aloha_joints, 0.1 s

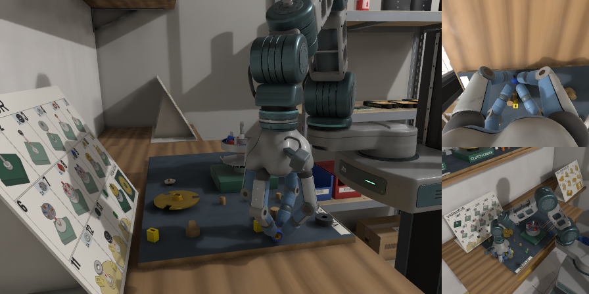R joints 7 -54 24 103 0 53 99, 491 266 903, 0 0 -100, 62 -78 0, 16, tips 0 -20 156, 18 0 155, 0 16 155, -16 0 155. Torso joints 572. Base. Camera 693 725 1154, -23 -94 -24, -97 24 -2
[0.128, -0.947, 0.423, 1.792, -0.005, 0.924, 1.726, 0.10, 0.000, -0.020, 0.156, 0.018, 0.000, 0.155, 0.000, 0.016, 0.155, -0.016, 0.000, 0.155, 0.572, 0.000, 0.000, 0.000]

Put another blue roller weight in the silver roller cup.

[0.173, -0.967, 0.311, 1.834, -0.007, 0.993, 1.644, 0.09, 0.000, -0.019, 0.156, 0.018, 0.000, 0.155, 0.000, 0.015, 0.155, -0.016, 0.000, 0.155, 0.572, 0.000, 0.000, 0.000]
